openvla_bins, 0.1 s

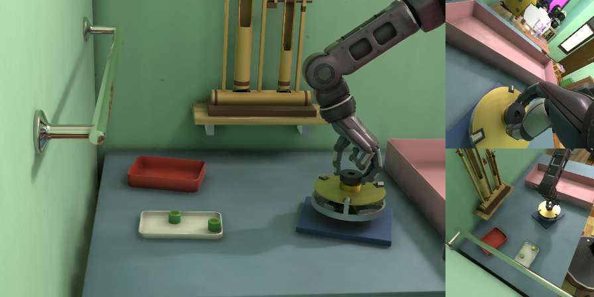R 237 46 1219, -18 91 38, 95 26 -17, 36, tips 12 15 105, 20 63 105, 5 63 105, -9 36 47, -18 35 43. Base. Camera 1373, 4 -93 -36

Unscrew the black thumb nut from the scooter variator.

128 128 128 129 130 127 68 128 124 129 128 130 128 128 130 128 128 128 128 128 128 128 128 128 128
